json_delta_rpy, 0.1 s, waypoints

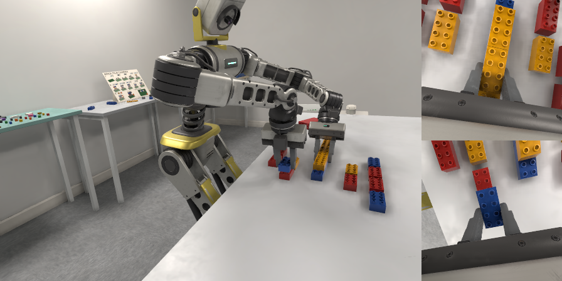R 344 -185 63, 2 26 -96, 100 -5 1, 31. L 433 -13 20, -3 -54 -84, -100 6 0, 31. Base. Camera 476 -887 373, -45 84 -31, 89 45 -7

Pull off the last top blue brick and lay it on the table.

{"right": {"position": {"x": -9.8, "y": -39.7, "z": -38.3}, "rotation": {"roll": -0.2, "pitch": 0.6, "yaw": -0.2}, "grip": 0.19}, "left": {"position": {"x": -0.2, "y": 0.5, "z": -0.3}, "rotation": {"roll": -0.5, "pitch": -0.1, "yaw": -0.2}, "grip": 0.19}}
